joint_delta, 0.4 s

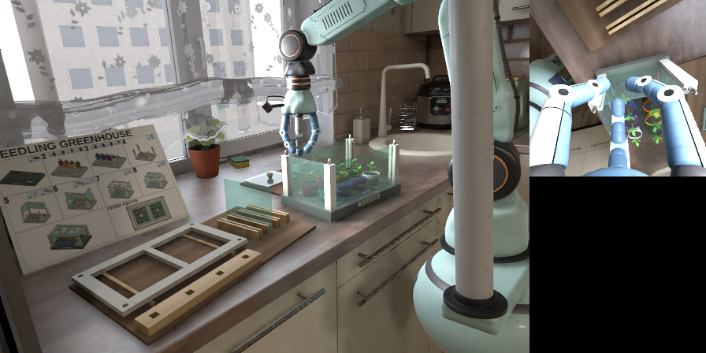R joints -14 1 108 0 65 64, 384 99 197, 1 2 -100, 65 -76 -1, 24, tips 0 -20 147, 17 10 147, -17 10 147. Torso joints 304. Base. Camera -236 773 397, 72 -63 -28, -67 -74 -7

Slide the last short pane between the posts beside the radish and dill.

R415584421489502754499t500499499i500500500m500500500
